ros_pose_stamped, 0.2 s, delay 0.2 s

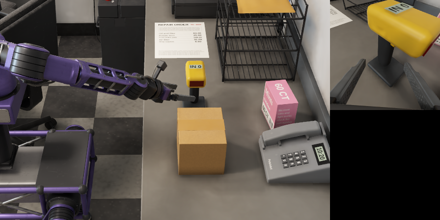R 646 3 84, 65 55 -53, 65 -76 1, 80. Camera 560 -1488 1220, 1 78 -63, 100 -2 0
pose: {position: {x: 0.6465, y: 0.0032, z: 0.0840}, orientation: {x: -0.818, y: -0.305, z: -0.458, w: 0.165}}
gripper: {position: 0.0800}

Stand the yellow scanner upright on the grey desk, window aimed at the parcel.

pose: {position: {x: 0.6016, y: -0.0359, z: 0.1349}, orientation: {x: -0.839, y: -0.316, z: -0.416, w: 0.151}}
